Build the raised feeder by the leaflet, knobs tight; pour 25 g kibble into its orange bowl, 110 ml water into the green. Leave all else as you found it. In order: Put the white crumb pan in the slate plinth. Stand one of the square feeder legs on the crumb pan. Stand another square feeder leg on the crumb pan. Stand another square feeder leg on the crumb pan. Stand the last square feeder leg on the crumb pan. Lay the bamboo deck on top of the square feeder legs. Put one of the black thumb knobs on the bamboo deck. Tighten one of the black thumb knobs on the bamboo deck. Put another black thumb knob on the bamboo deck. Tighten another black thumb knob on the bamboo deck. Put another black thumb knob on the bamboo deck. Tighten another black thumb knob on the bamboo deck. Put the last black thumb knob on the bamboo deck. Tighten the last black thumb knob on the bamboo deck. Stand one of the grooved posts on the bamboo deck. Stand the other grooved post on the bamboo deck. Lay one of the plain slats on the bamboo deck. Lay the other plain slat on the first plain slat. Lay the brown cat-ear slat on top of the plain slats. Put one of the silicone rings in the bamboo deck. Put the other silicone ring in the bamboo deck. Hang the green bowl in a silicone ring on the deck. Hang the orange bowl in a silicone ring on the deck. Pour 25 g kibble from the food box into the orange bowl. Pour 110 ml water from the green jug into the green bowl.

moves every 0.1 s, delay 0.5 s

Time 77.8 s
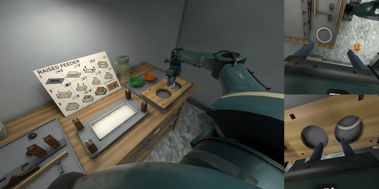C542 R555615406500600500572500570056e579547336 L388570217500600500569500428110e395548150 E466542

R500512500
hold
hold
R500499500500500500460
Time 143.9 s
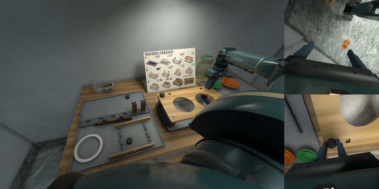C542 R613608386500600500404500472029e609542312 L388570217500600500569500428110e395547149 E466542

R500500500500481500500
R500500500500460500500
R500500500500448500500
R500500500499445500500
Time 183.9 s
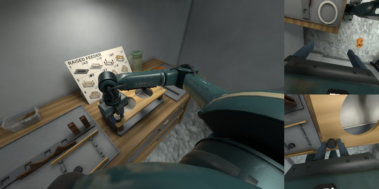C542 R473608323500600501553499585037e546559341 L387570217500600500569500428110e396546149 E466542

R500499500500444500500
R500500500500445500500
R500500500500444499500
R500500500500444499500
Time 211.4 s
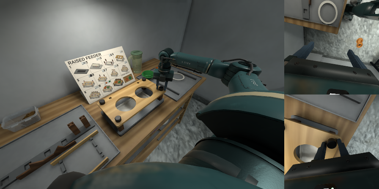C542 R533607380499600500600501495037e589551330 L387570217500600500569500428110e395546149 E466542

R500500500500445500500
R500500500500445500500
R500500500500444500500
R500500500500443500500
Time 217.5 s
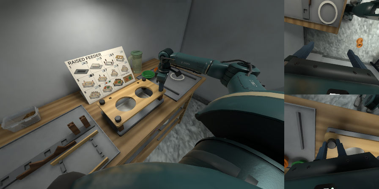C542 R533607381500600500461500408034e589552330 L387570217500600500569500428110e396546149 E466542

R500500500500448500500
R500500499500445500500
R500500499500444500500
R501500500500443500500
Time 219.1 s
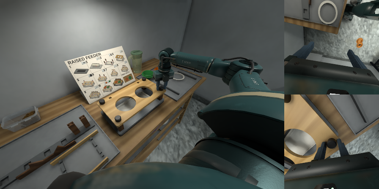C542 R533607380499600500589501546037e589550330 L387569217500600500569500428110e395546149 E466542

R500500500500444500500
R500500500500444500500
R500500500500444500500e500497500
R500500500500444500500
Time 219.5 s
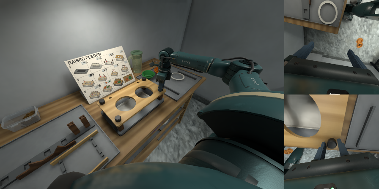C542 R533607380499600500527500596037e589550330 L387569217500600500569500428110e395546149 E466542

R500500500500444500500
R500500500500445500500
R500499500500444500500
R500500500500444500500
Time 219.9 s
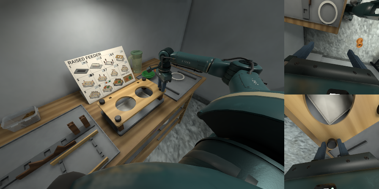C542 R533607380499600500448499586037e589550330 L387569217500600500569500428110e395546149 E466542

R500500500500445499500
R500500500500445499500
R500500500500462500500
R500500500500485500500
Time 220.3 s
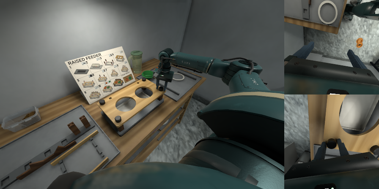C542 R532607380499600501402499520037e589550330 L387570217500600500569500428110e396546149 E466542

R500500500500497500500
R500500500500500500463
hold
hold
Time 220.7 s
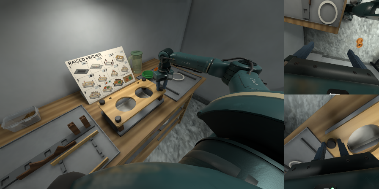C542 R533607380500600501417500445037e589551330 L387570217500600500569500428110e396546149 E466542

hold
R500500500500502500500
R500500500500519500500e501497500
R500500500500540500500
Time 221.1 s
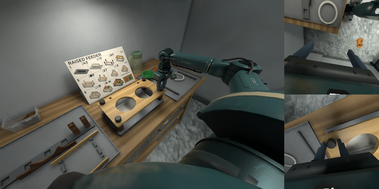C542 R533607380499600501420500439032e589550330 L387570217500600500569500428110e396546149 E466542

R500500500500552500500
R500500500500556500500
R499500500500556500500
R499500500500556500500
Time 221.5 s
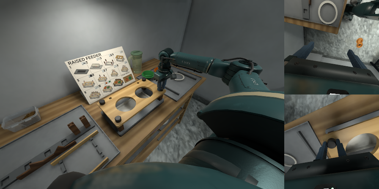C542 R533607380499600501418500443029e589550330 L387570217500600500569500428110e395546149 E466542

R500500500500556500500
R500500500500556500500
R500500500500555500500e500498500
R499500500500556501500
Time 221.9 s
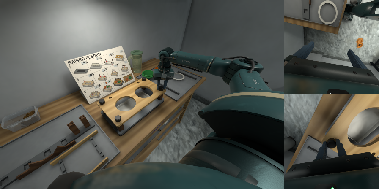C542 R533606380500600501401500514029e589550330 L387569217500600500569500428110e395546149 E466542

R499500500500557501500
R500500500500556500500
R500500500500556500500
R500500500500556500500
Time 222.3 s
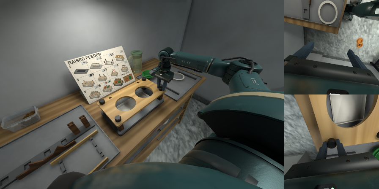C542 R533606380500600500443500582029e589550330 L387569217500600500569500428110e395546149 E466542

R500500500500555500500
R499500500500555500500
R499500500500556500500e500498500
R499500500500557500500
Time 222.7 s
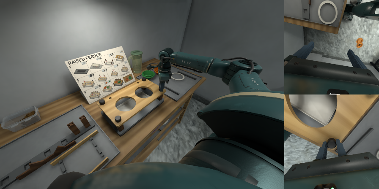C542 R533607380499600500522500597029e589551330 L387570217500600500569500428110e395546149 E466542

R500500500500556501500
R500500500500556501500
R499500500500556500500
R499500500500556500500
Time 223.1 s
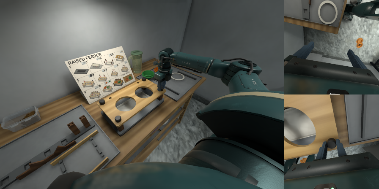C542 R533607381500600501586500550029e589551330 L387570217500600500569500428110e395546149 E466542

R499500499500556501500
R499500499500555501500
R499500500500556500500e500499500
R499500500500557500500
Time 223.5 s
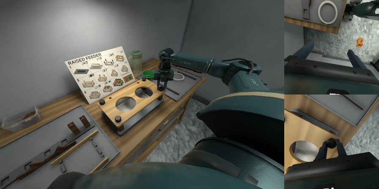C542 R533607381499600501596501471029e589551330 L387570217500600500569500428110e396546149 E466542

R499500500500556500500
R499500500500555500500
R499500500500537500500
R499500500500515500500
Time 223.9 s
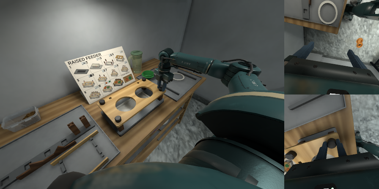C542 R533607380500600500544501410029e589552330 L387570217500600500569500428110e395546149 E466542

hold
hold
R499500500500499501510
R499500500500499501508
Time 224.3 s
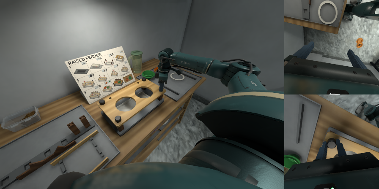C542 R533607380500600500467500406029e589552330 L387570217500600500569500428110e395546149 E466542

R500500500500500500500
hold
R501500500500498500500
R500500500500481500500
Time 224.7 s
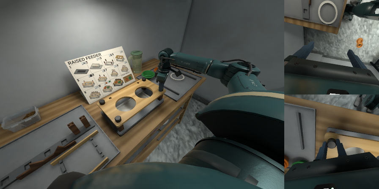C542 R533607381500600500461500408029e589552330 L387570217500600500569500428110e395546149 E466542

R500500499500460500500
R500500499500448500500
R500500500500444500500e501496500
R500500501500444500500
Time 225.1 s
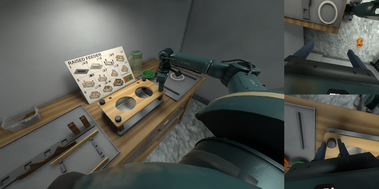C542 R533607381499600500461500408037e589552330 L387570217500600500569500428110e396546149 E466542

R500500501500444500500
R500500500500444500500
R500500500500444500500
R500500500500444500500
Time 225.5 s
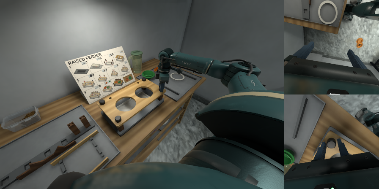C542 R533607380499600500519500402037e589551330 L387570217500600500569500428110e396546149 E466542

R500500500500445500500
R500500500500444500500
R500500500500444500500
R500500500500445500500
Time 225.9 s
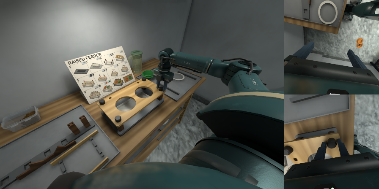C542 R533607380499600500585501447037e589551330 L387569217500600500569500428110e395546149 E466542

R500500500500444500500e502496499
R500500500500444500500
R500500500500444500500
R500500500500444500500
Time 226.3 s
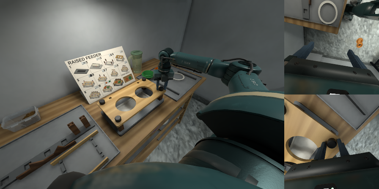C542 R533607380499600500596501527037e589551330 L387570217500600500569500428110e395546149 E466542

R500500500500444500500
R500500500500445500500
R500500500500445500500
R500500500500444500500
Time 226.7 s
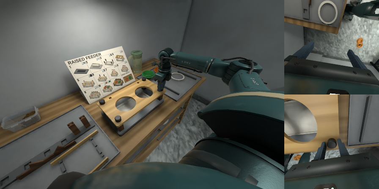C542 R533607380499600500546500589037e589550330 L387569217500600500569500428110e395546149 E466542

R500500500500444500500
R500500500500443500500
R500500500500444499500e499497501
R500500500500444499500
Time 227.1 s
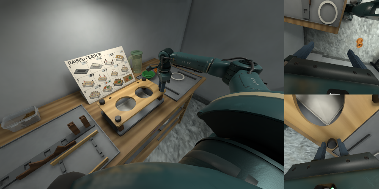C542 R533607380499600501467499594037e589550330 L387569217500600500569500428110e395546149 E466542

R500500500500444500500
R500500500499444500500
R500500500499446500500
R500500500500463500500
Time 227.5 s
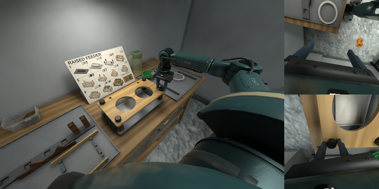C542 R533607380499600501408499539037e590550330 L387569217500600500569500428110e395546149 E466542

R500500500500484500500
hold
R500500500500500500463
hold
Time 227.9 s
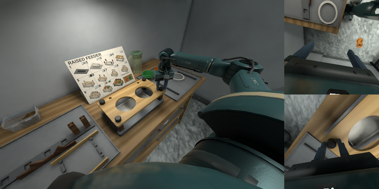C542 R533607380499600500408499460037e589550330 L387570217500600500569500428110e395546149 E466542

hold
hold
R500500500500502500500
R500500500500519500500
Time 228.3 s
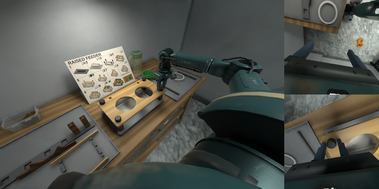C542 R533607380499600500421499439037e589550330 L387570217500600500569500428110e396546149 E466542

R500500500500540500500
R500500500500552500500
R500500499500555500500e500499500
R499500499500555500500
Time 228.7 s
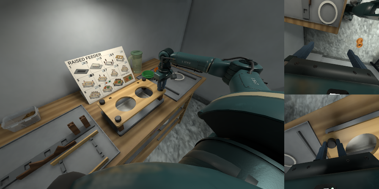C542 R533607380499600500420500440029e589550330 L387570217500600500569500428110e396546149 E466542

R499500499500555500500
R499500500500557500500
R499500500500557500500
R499500500500556500500
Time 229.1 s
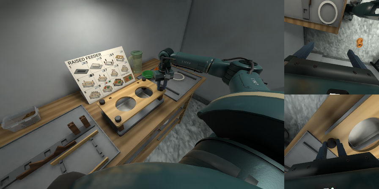C542 R533607381499600501400499494029e590550330 L387570217500600500569500428110e396546149 E466542

R499500500500556500500e499498501
R499500500500556501500
R499500500500556501500
R500500500500557500500
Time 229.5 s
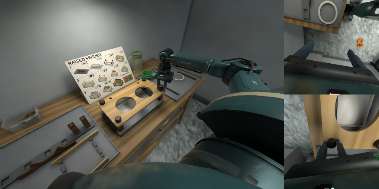C542 R533608381499600501428499569029e589551330 L387570217500600500569500428110e396546149 E466542

R500500500500498500500
hold
hold
hold
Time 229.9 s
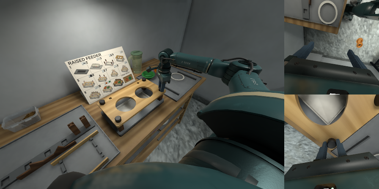C542 R533608380499600501501499600029e589551330 L387570217500600500569500428110e396546149 E466542

hold
R500500500500506500500
R500500500500514500500
R500500500500519500500
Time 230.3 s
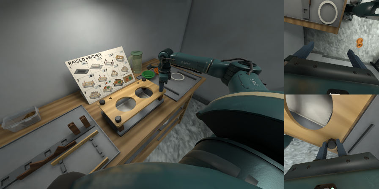C542 R532608381499600501510499599029e589551330 L387570217500600500569500428110e396546149 E466542

R501500500500520500500
R501500500500520500500
R500500499500518500515
R500500500500511500500
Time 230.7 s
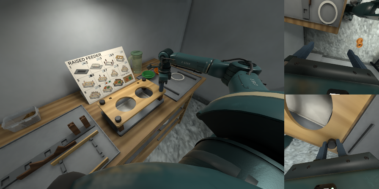C542 R532608381499600501518499598029e589551330 L387570217500600500569500428110e396546149 E466542

R500500500
hold
R500498500
R499486500
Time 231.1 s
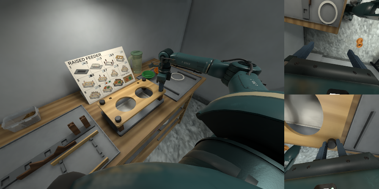C542 R533608380499600500544500590033e589551330 L387570217500600500569500428110e396546149 E466542

R496474498500499500500
R482475491500495501500
R467485483500490503493
R457494477499486504500
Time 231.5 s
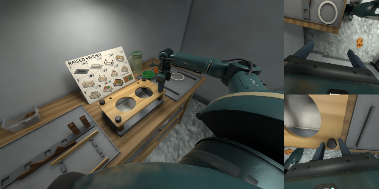C542 R533607380499600500547500588045e589551330 L387570217500600500569500428110e396546149 E466542

R453499475499485504500e482501510
R451502474499485504500
R452502474499485504500
R451502473499484505500
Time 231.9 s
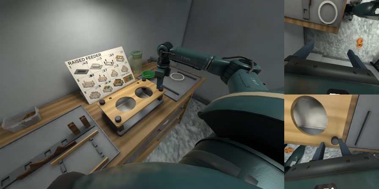C542 R525599377497600501540501592044e587550332 L387570217500600500569500428110e396546149 E466542

R453502474499485505500
R453502474499485505500
R451502474499485504500
R451502474499485504500
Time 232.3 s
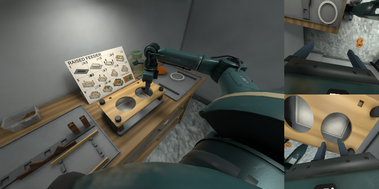C542 R505598366492600498518503598038e578551336 L387570217500600500569500428110e396546149 E466542

R452502474499484505500
R453502474499484505500
R453502474499485504500
R452501474499485505500
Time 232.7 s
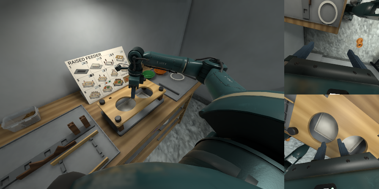C542 R485599355486599494496505600038e565554340 L387570217500600500569500428110e395546149 E466542

R452501474499485505500
R453502474500485505500
R452502473500485505500
R453502474499485504500
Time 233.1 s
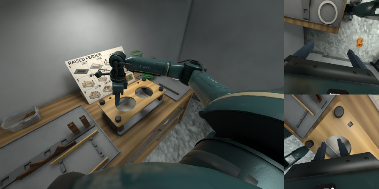C542 R464600343482598489473506596038e548557342 L387570217500600500569500428110e395546149 E466542

R454501474499485504500
R453501473499485505500
R454501474500486505500
R463501480500488504500
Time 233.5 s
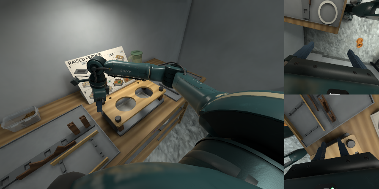C542 R443601332478596484451504587038e530559339 L387570217500600500569500428110e396546149 E466542

R473501485500491503500
R486500493
R495500497500499501500
hold
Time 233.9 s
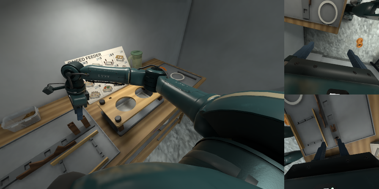C542 R424601321477595477433502574038e511558332 L387570217500600500569500428110e396546149 E466542

hold
hold
hold
R501511502
